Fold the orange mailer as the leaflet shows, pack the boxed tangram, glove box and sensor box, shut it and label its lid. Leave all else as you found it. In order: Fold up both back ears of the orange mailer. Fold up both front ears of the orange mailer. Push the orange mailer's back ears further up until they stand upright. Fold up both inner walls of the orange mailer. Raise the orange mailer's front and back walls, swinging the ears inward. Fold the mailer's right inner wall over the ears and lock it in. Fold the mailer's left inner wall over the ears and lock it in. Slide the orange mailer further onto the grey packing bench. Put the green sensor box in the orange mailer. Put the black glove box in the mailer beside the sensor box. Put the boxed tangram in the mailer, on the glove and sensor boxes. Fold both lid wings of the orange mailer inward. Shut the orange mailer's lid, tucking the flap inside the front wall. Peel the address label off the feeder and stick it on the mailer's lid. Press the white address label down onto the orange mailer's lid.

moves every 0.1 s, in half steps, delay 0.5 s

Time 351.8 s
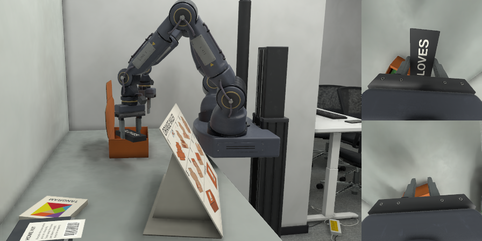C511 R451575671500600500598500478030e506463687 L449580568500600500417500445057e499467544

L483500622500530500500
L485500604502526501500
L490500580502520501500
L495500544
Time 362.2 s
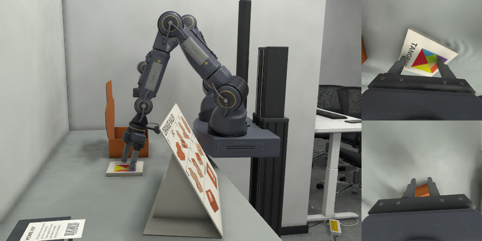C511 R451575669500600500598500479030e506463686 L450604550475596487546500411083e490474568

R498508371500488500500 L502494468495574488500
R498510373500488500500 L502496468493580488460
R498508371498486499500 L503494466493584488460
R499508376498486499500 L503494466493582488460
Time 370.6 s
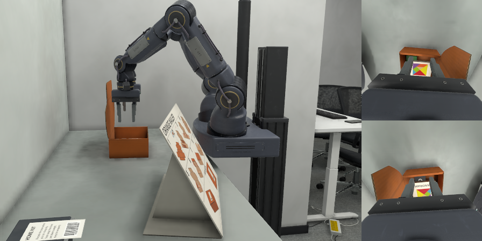C511 R433563653501600500599499511046e495467682 L442563576501600500401501488046e502466542

R472508482 L469508508
L490504506500500500500
R502498499500500500500
hold
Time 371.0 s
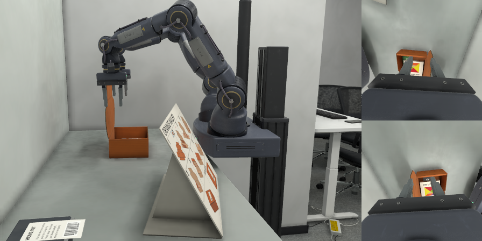C511 R419550657503600500599497511046e491469681 L430550568503600500401503488046e500468540

L502500501
hold
hold
L502498499
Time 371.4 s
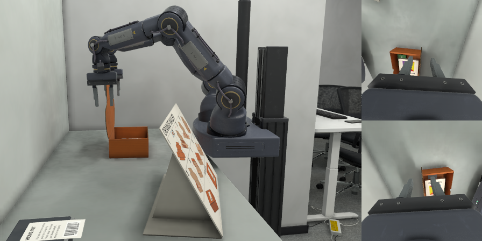C511 R414550655504600500599496511046e484474678 L423551570504600500401504488046e493473543

R502498499
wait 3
R504518501 L504518501499500502500
R506538502499498502476 L506538502499500502476
R506546502 L508546502
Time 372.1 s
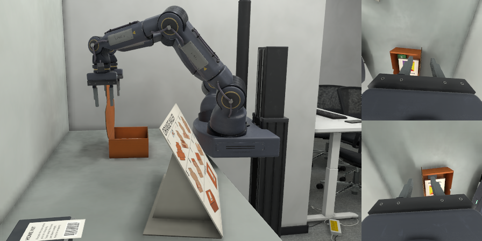C511 R413551654504600500599496511046e484474678 L423551570504600500401504488046e493473543

R504538499501500502460 L504538501500500500460
R502522499502500501460 L504522499500500500461
R502508499500500500466 L502508499
hold
hold
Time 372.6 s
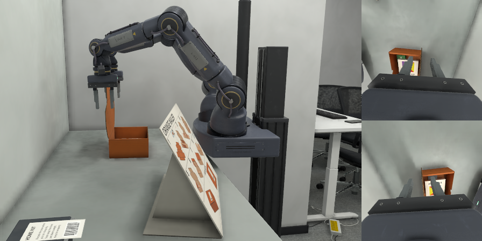C511 R414556655504600500599496511046e483475678 L424556570504600500401504488046e492473543

hold
R504498499500504500500 L504498499500496500500
R515498500499524502500 L516498502499476502500
R529498499501548504500 L528498505499452504500
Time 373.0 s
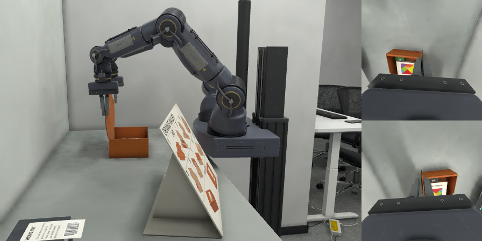C511 R414560655504600501599496511005e482476678 L424560570504600500401504488003e491474543

R543498495500572506500 L540498514498426506500
R551498488500592506500 L548500523498408506500
R555500479498606506500 L549500533500394506500
R551500472496606507500 L544502538502394507500
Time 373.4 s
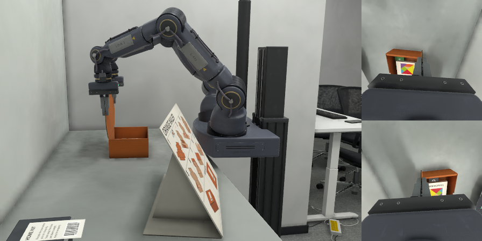C511 R415560655503600500600497505002e483475678 L425560570503600500402503482002e492473543

R545502462494608507500 L535502546502392507500e528476551
R538502458494606507500 L527502548504394507500
R530502458492598506500 L517502546504402507500
R520502464492582506500 L510502540506418508500
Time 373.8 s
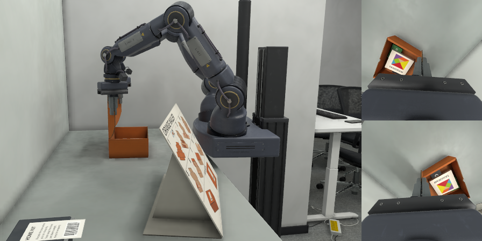C511 R423560653499600500590501456002e490469678 L432560573499600500423499436002e498468546

R517504475494554507500 L512504526504446507500
R518506488495528511500 L515508514503472511500
R525516500496510522500 L525516507498490522500
R533524507496502532500 L534526503496498532500
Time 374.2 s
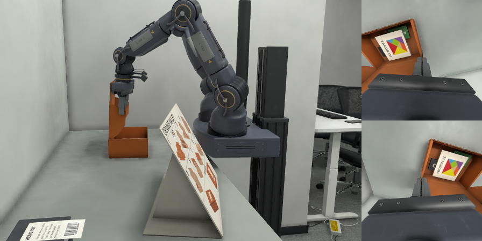C511 R432561645493600499527501404002e499462671 L439561583493600499496498400002e505462557

R539534508497498536500 L541534500494504538500
R537538510498496539500 L539538500492504537500
R530534506498498531500 L531536500494502530500
R524532504498500524500 L525532500496500524500
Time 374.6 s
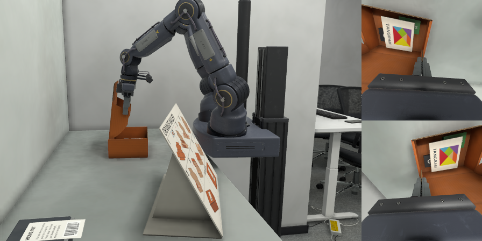C511 R435563642483599498502499400002e504460670 L441563587483599498522501402002e510460561

R516524500498502514500 L518524501498498516500
R513514499498502506500
L505508497
hold
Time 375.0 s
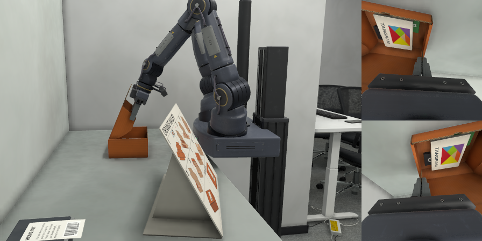C511 R442569643456590495506497400002e512456667 L448569588457590495518503402002e521456573

R504504501501500496500
hold
hold
R504504501501502496512
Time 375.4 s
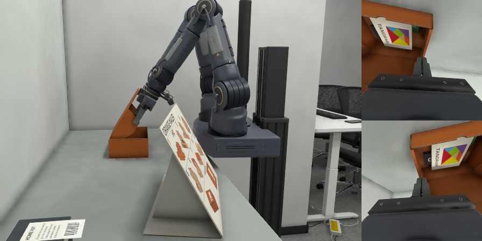C511 R443571643449586494505496400002e514455653 L450572588449586494518504402002e526458584

hold
hold
R504504499
hold
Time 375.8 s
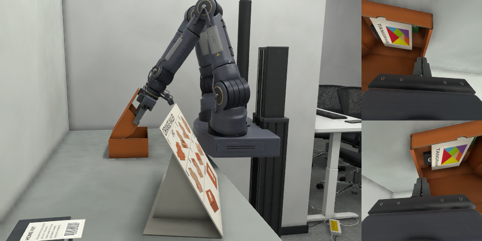C511 R443571643449586494506496400002e514455654 L450572588449586494518504402002e525458584

hold
R506492500500498500500
R518478503502494501500e525492554
R530462506504494501500e545490580
R538452506e560492588
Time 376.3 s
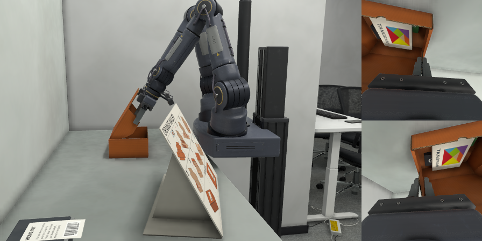C511 R444572643450586494505496400014e514455655 L450572588449586494518504402002e526458584

R537454491502498494536e553498574 L502504499499500496500
R532462465505496481500e522502541
R528470441507494467500
R524476432506496460500
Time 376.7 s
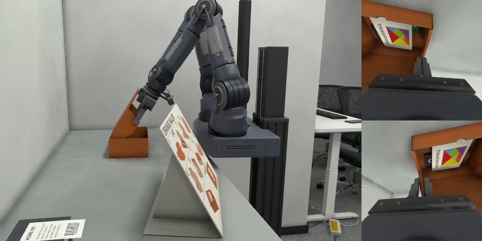C511 R446570644450586494508497400014e518454663 L450572588449586494518504402002e525458584

R516482438504498460540
R511488443505498458540
R508496454504498460529
R507504465503500464500
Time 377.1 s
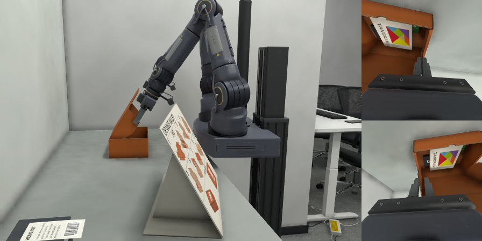C511 R452562642454589495509499400014e525454673 L450572588449586494518504402002e525458584

R506506479503500474500 L502506499499500496512
R504504491
R503500497
hold
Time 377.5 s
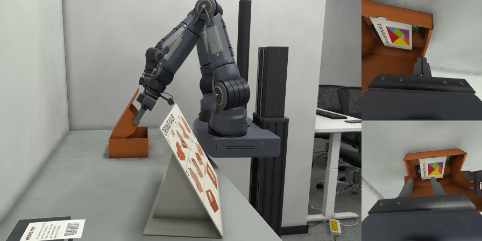C511 R455558629481598498511500401055e518454667 L450572588449586494518504402002e525458584

hold
hold
R502500501 L506492500500502500500
L516478500498504499500
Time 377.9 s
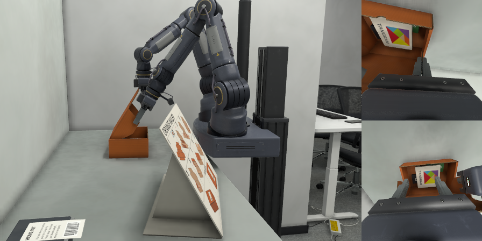C511 R456559624500600500512500401070e509456661 L450572588449586494518504402002e525458584

L525466500498506499500
L531462502498504499500
L530468479496506501500
L526480432490516499500
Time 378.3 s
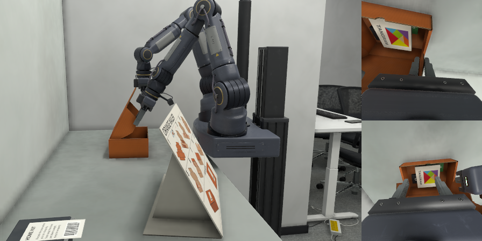C511 R456559624500600500512500401070e509456661 L450573588451587493518503402014e524458583

L514492405487526493486
L494498414486532482500e475498390
L475496436488534476500e461508405
L461494451489538472500e451514425
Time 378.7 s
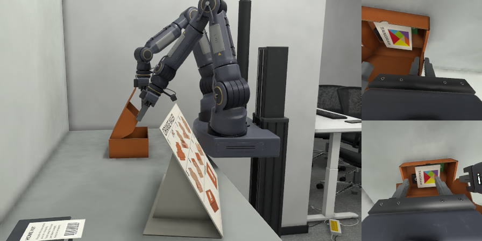C511 R456559624500600500512500401070e509456661 L455566588451587494515502401014e532454575

L445496471490548468500
R504502501 L428500492489558464500
R510512503 L413504508491566465500
R517524505 L408508521491570465500
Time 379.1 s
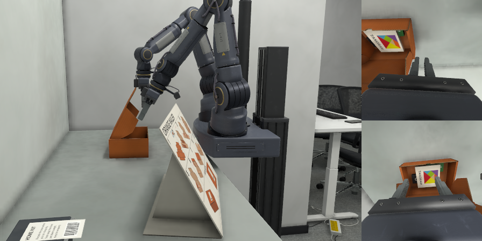C511 R456559624500600500512500401070e509456661 L457565573454589495499494400007e531453560

R524530504 L409514538492572469500
R526530505 L412522560492574475500
R526530505 L424534586495570486500
R528526505 L436542610497568495500
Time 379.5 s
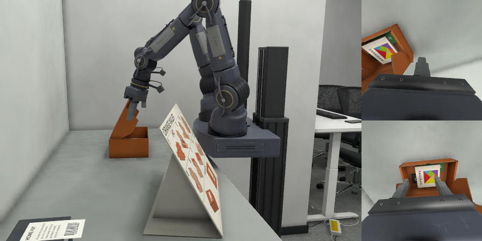C511 R456559624499600500512500401070e510456661 L443564567478597500460491409000e512459548

R528524503 L445548622500562500500
R526524503 L453554624499556502500
R526526503 L469568620499542502500
R524528502 L487580614501530502500
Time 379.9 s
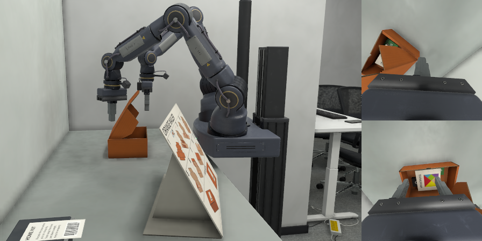C511 R459563625498600500512500401070e510456661 L427567574497600501424498435000e494470552

R522528502 L500578595501514504500
R524528502 L509568577
R522528502 L515542545
R520526501 L518516517
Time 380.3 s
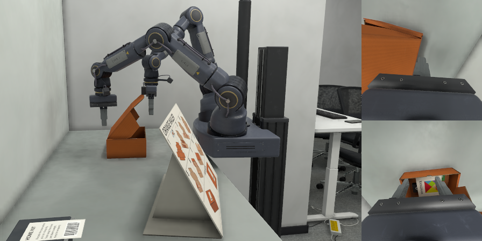C511 R465568625499600500512500401070e510456661 L414579601501600500402501479000e476491569

R514516502 L516506502
L513504499
R500502500
hold
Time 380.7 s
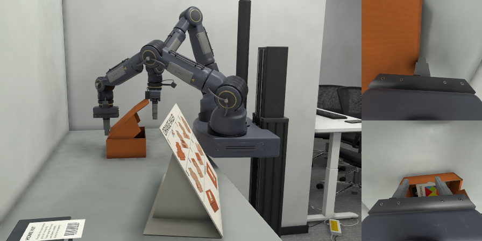C511 R469574626499600500512500401070e509456659 L414594618500600500401500488000e473501580

R501506498
R508528500
R514554502
R510566501
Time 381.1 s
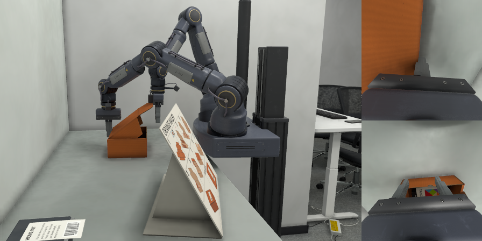C511 R471576626499600500512500401070e509456658 L415594620499600500401499488000e473500580

R498562499
R486556496
R478550496
R468544496
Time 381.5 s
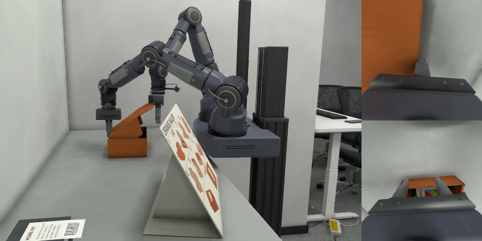C511 R473580626499600500512500401070e507457655 L415594620499600500401499488000e473500580

R462532496
R458524493
R462518494
R478522496
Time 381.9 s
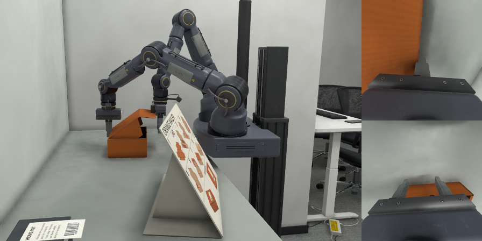C511 R473591626497600499512500401070e498462648 L415594620499600500401499488000e473500580

R494532498
R504538499
R508536500
R508524500
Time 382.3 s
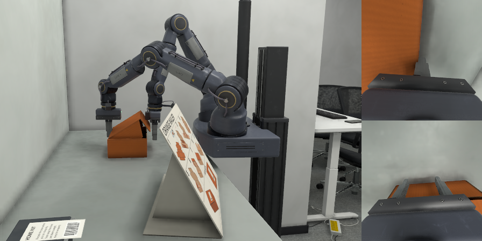C511 R466598626498600500512500401070e491467645 L415594620499600500401499488000e473500579

hold
hold
hold
L499474498
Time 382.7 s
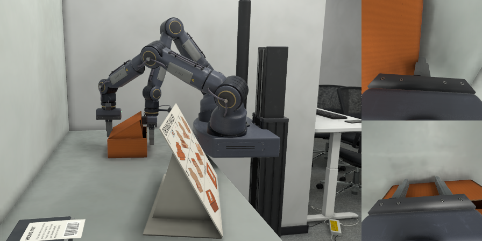C511 R464603625499600500512500401070e487471643 L415594620499600500401499488000e473500579

L492444498
L504416499500500500500
L532414498
L566434476
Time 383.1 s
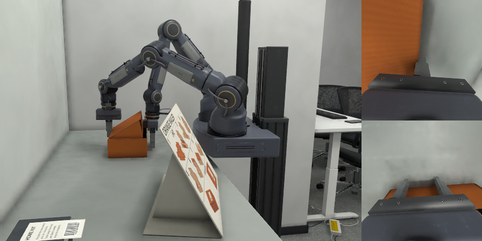C511 R465606625499600500512500401070e485473641 L415594620499600500401499488000e473500579

L590464457
R504500499 L592496464
R510498501 L579518490
R528496505 L551534503
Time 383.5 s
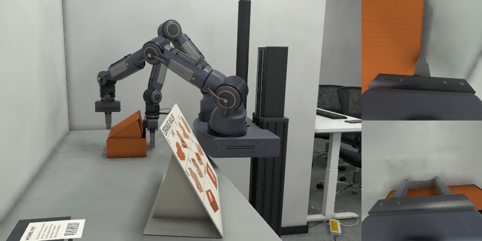C511 R465606625499600500512500401070e485473641 L417581620500600500401500488000e477493578

R543490511 L530542504
R547480525 L514546502
R544472538 L508544500
R529480530 L504538499
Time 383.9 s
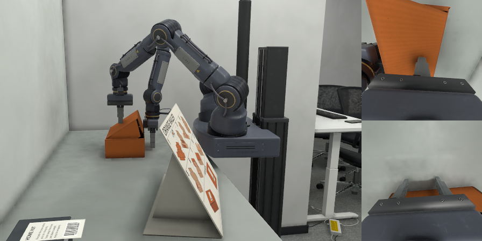C511 R466606625500600500512500401070e485473641 L433578614499600500401499488000e486479571

R512492511 L502530499
L501520498
L501514498
L501498498
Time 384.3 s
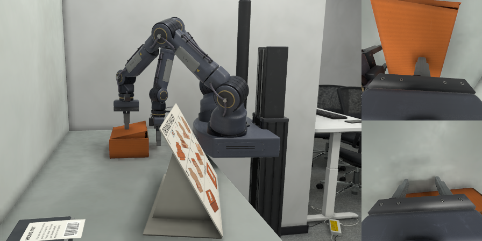C511 R473603629500600500512500401070e488470642 L437585615499600500401499488000e485480572

L501484498
L501482498
L502486501
hold
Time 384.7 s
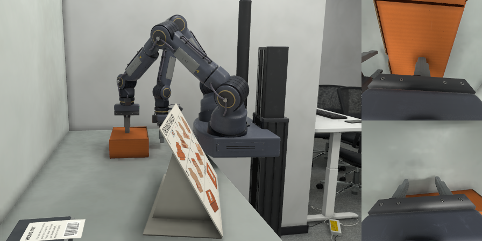C511 R476601632500600500512500401070e491467645 L437588615499600500401499488000e484482573

L502498501
L501494496500500500530
L497474479
R501494502500498500460 L492452452499498502500
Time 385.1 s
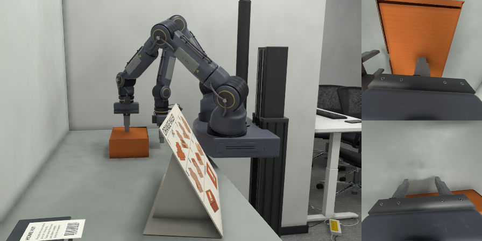C511 R476601632500600500512500401070e491467645 L437586614500600500401500488000e484481572

R497468512500484500460 L490450419500498508500
R493438521500468500460 L491460392498500514500
R486416529500454500500 L494474379498500516500
R479408534502446501460 L495482375498502516500
R460418533502440501461 L496484373497502518500
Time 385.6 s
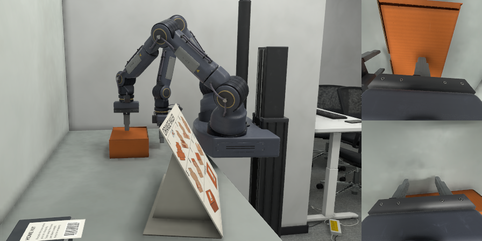C511 R475601632500600500512500401070e491467645 L437582612500600500401500488000e486478569

R446440525500438500500 L496484373497502518500
R430462517500438500500 L496486373497500518500
R418478512500440500500 L495486375498500516500e545482448
R411490508502440501500 L497484375497500518500
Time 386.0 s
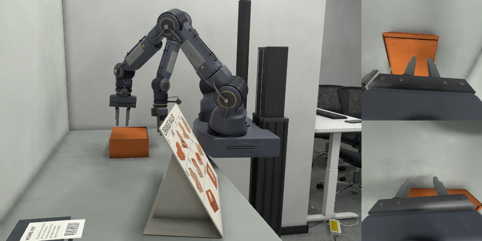C511 R473589636500600500536500407046e502459663 L435575590490600499401490487030e494469554

R409496507500440500500 L497484377497502518500
R408498505500438500500 L497484377497502518500
R405496506500438500500 L495484375498502516500
R403496506499436502500 L496484373497500518500
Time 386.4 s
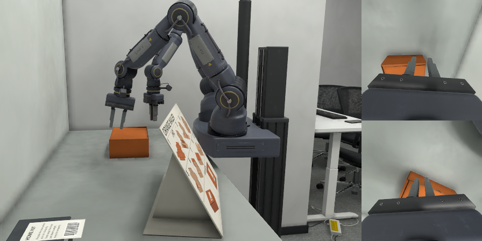C511 R463578641500600499568500426014e504459671 L434573567479598498403479489030e501466544

R407496507499440502500 L495484375497500518500
R422498507499448502500 L497482375497500518500
R441498503499460502500 L497482377499502518500
R467498502499476502500 L497482375499502518500
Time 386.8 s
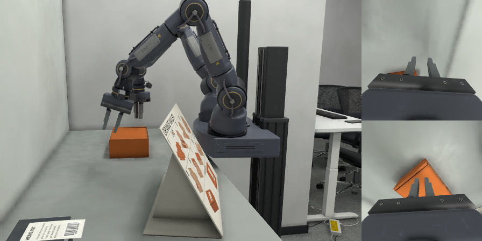C511 R442576642501600500594499467014e491467673 L432569539466594497406466490030e513464530

L497484377497502518500
L497484377497502518500
L498484380498500516500
L499486392498500514500
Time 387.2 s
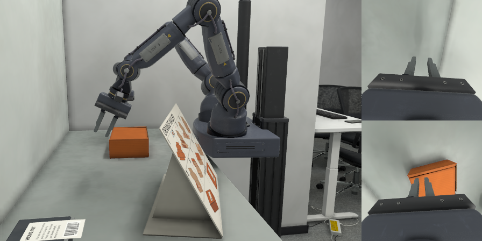C511 R424576644501600500600499505014e482475674 L431566513455589496411455491030e520465519

L501488418497502512500
L502492453498500508500
L502494484499500504500
hold
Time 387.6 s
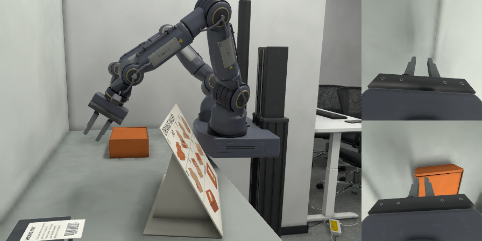C511 R421576644500600500599500512014e481476674 L430563488444583496418444493030e526471508

hold
hold
hold
L501498504
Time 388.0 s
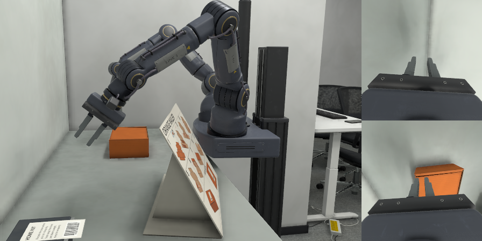C511 R421576644500600500599500512014e481476674 L430561473439579495421438493030e529475502

L503498505
L503498505
hold
L501498502
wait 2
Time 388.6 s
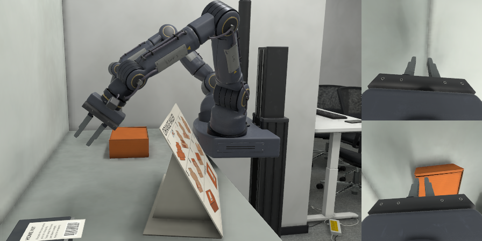C511 R421576644500600500599500512014e481476674 L430561473438579495422438494030e529475502

B500502500
B499504500
B499506501
B499507501
B499509501
B499510501
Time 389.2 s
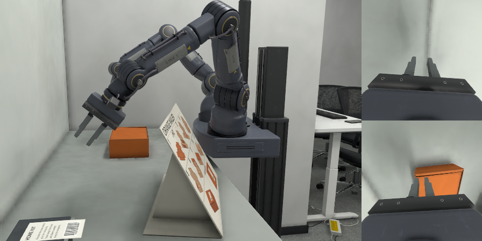C511 R421576644500600500599500512014e481476674 L430561473438579495422438494030e529475502

B499510501
B499510501
B498510501
B498510501
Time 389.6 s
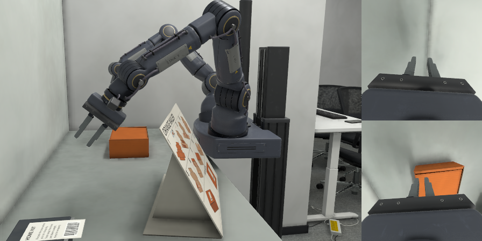C511 R422576640500600500599500512014e482476671 L431561470438579495422438493030e529475499

B499508501
B500506501
B500504501
hold
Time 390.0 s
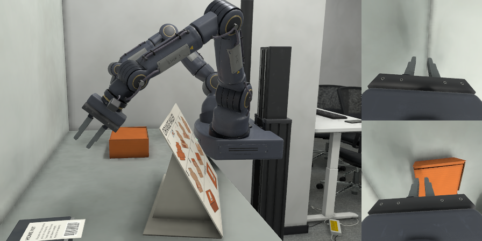C511 R422576636500600500599500513014e482476667 L432561466438579495422438493030e531475495

B499501500
hold
hold
B500501500
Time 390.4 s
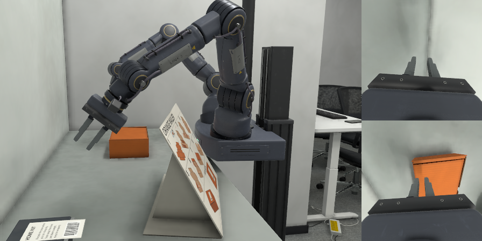C511 R423576633500600500599500513014e483476664 L433561463438579495422438493030e531475492

B500502500
B500502500
B500502500
B500503500
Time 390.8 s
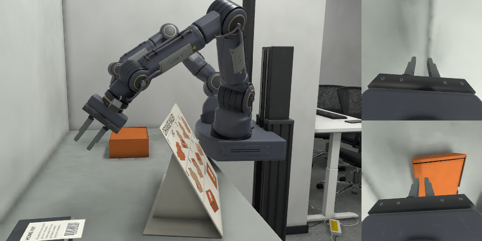C511 R423576633500600500599500513014e483476663 L433561462438579495422438493030e532475492

B500503500
B499503501
B499504501
B499504500
